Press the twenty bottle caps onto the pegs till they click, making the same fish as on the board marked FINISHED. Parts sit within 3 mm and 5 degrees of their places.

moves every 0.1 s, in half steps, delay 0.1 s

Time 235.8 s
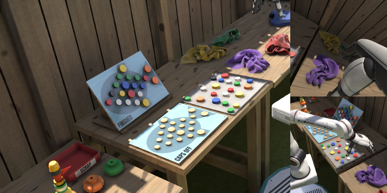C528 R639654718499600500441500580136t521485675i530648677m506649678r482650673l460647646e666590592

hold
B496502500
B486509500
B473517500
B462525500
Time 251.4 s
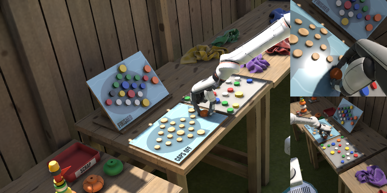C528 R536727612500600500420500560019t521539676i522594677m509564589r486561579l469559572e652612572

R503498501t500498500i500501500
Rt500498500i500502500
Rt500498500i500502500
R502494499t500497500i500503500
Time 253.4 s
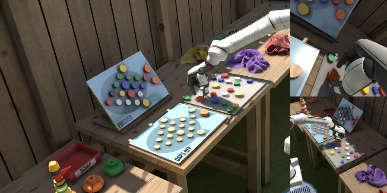C528 R535724651501600499436501577027t521532677i522601678m508562605r486557594l470556584e641616583

hold
hold
R502510499
R502524499
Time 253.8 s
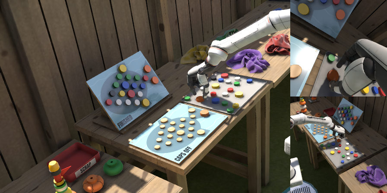C528 R535724651500600500436500577027t521532677i522601678m508562605r486557594l469556584e641616583

R502528499
R502518499
R502508499
Ri500501500
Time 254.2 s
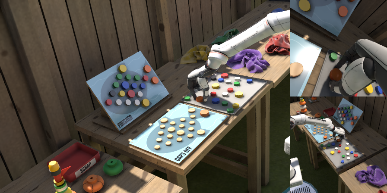C528 R535729651500600500436500577027t521532677i522600678m508561605r486557594l469556584e640617584

Rt500499500i499501500
hold
Rt500503500i499497500
R504502499t500505500i500495500
R504500499
R504498499t500502499i500497499
Rt501505499i501492499m500500499r500500499l501500499
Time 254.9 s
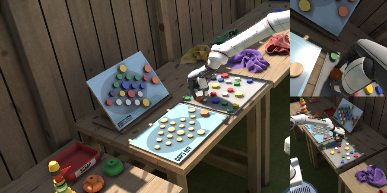C528 R535729651500600500436500577021t521537677i521598678m508561605r486557594l469556584e640617584

Rt501510498i501488498m500500496r500500496l501501496
Rt501512497i501487497m500500495
Ri501488497m500500495r500500496l501501496
R502496499t500512497i501488497m500500495r500500496l501501497
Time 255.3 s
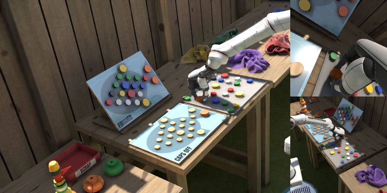C528 R535729651500600500436500577018t522539676i522594678m509561600r486557590l470556581e640617584

R502480499m500500496r500500496l501501497
R501462497m500500496r500501496l500501497
R493454483501496502500t501512498m500500496r500501496l500500497
R484456462500492500500m500500496r500501496l500501497
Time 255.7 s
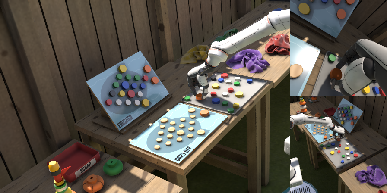C528 R535724651500600500436500577018t521538676i521594678m509561595r486557585l470558577e641616583

R474464440500488500500m500501496r499501496l500501497
R467472426500486500500
R462486419500484500500t501511498i502489498m500502498r499502498l500501498
R463498421498484501500
